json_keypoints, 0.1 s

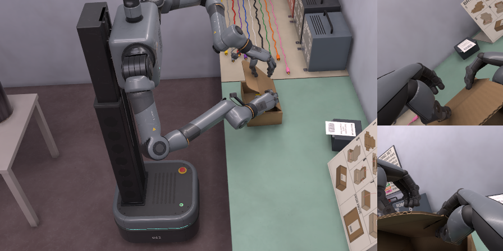R 567 -58 946, 22 89 -40, 93 -6 37, 1, tips 8 32 123, 23 46 120, 6 53 123, -14 60 123. L 554 10 1001, 11 -2 -99, -99 8 -12, 38, tips 17 -19 124, 26 -74 125, 6 -73 124, -15 -73 121. Base. Camera 349 -1508 2181, -6 72 -69, 100 2 -7
{"right": {"points": [540.6, -165.1, 993.7, 557.6, -57.7, 941.8, 577.1, -59.1, 949.6], "thumb": [8.1, 32.0, 123.0], "index": [23.5, 45.9, 120.2], "middle": [5.6, 53.3, 122.7], "ring": [-13.7, 59.9, 123.3]}, "left": {"points": [539.9, 12.2, 1119.8, 525.0, 12.2, 997.3, 582.3, 7.7, 1004.0], "thumb": [17.1, -19.2, 123.8], "index": [26.0, -73.7, 124.6], "middle": [5.6, -73.3, 124.1], "ring": [-14.9, -73.4, 121.2]}, "base": [0.0, 0.0, 0.000]}

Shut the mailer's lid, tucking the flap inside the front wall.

{"right": {"points": [542.0, -167.6, 1002.6, 560.6, -60.0, 952.0, 579.1, -61.5, 959.5], "thumb": [21.4, 72.3, 103.2], "index": [22.5, 37.9, 116.1], "middle": [5.6, 46.6, 119.2], "ring": [-12.6, 48.6, 118.9]}, "left": {"points": [538.1, 12.7, 1112.7, 517.6, 14.0, 989.4, 586.3, 8.6, 997.5], "thumb": [15.2, -7.8, 124.4], "index": [25.9, -73.5, 124.3], "middle": [5.6, -73.8, 124.2], "ring": [-15.3, -73.7, 121.2]}}
